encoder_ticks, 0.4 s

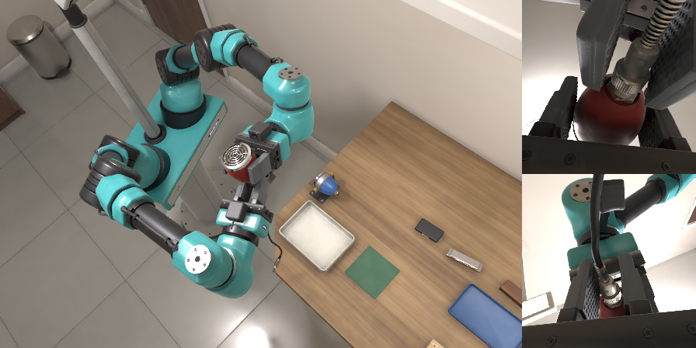R joints 8 34 42 80 109 91, 646 -270 594, -14 99 10, -97 -11 -21, 23. L joints -34 52 32 87 65 -94, 629 -277 661, -15 -93 33, 97 -8 22, 60. Camera 952 -580 1396, -33 36 -87, 89 42 -16
2140,2431,2529,2954,3285,3084,23,1660,2645,2412,3038,2785,981,60

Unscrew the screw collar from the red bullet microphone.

2140,2431,2530,2956,3285,3085,0,1660,2645,2411,3038,2785,982,50
